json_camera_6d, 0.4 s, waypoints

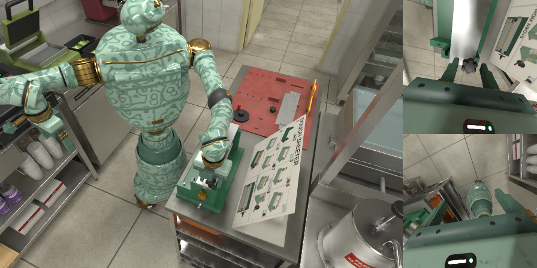R -481 26 821, -2 66 75, -86 -39 33, 110. L 32 158 820, -2 65 76, 92 30 -24, 50. Base. Camera 1780, 1 -66 -75
{"right": {"position": [-0.481, 0.026, 0.821], "rotation": [-0.509, 0.640, -0.576, -0.861, -0.391, 0.326], "gripper": 0.110}, "left": {"position": [0.032, 0.158, 0.820], "rotation": [0.384, -0.693, 0.610, 0.923, 0.302, -0.237], "gripper": 0.050}, "base": [0.000, 0.000, 0.000]}

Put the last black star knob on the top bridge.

{"right": {"position": [-0.481, 0.026, 0.821], "rotation": [-0.509, 0.640, -0.576, -0.861, -0.391, 0.326], "gripper": 0.110}, "left": {"position": [0.053, 0.102, 0.790], "rotation": [0.380, -0.691, 0.616, 0.925, 0.294, -0.241], "gripper": 0.050}, "base": [0.000, 0.000, 0.000]}
